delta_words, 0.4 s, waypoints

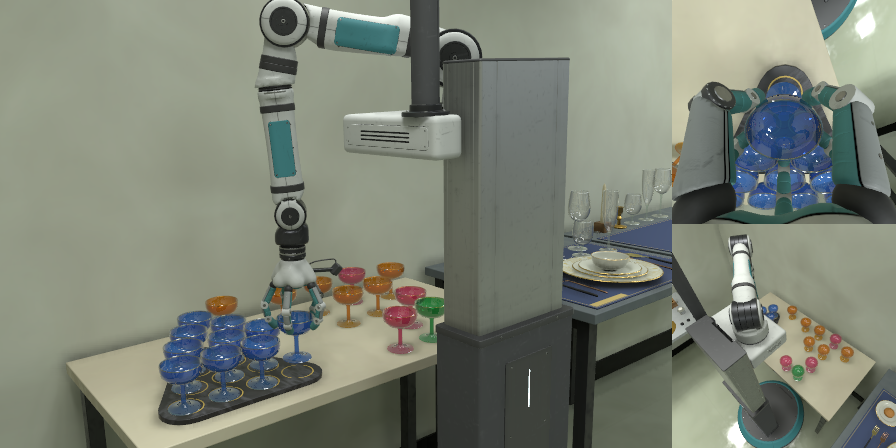R -110 524 1466, 0 100 0, -74 0 -67, 80, tips 0 -48 146, 44 -15 146, 28 39 146, -28 39 146, -45 -15 146. Base. Camera 1398, -1 20 98, 100 3 0

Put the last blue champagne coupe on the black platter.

R right 2 down 25 near 2 tipaway 0 close 15t500515496i481505495m486484494r514483494l521504495 B500500500
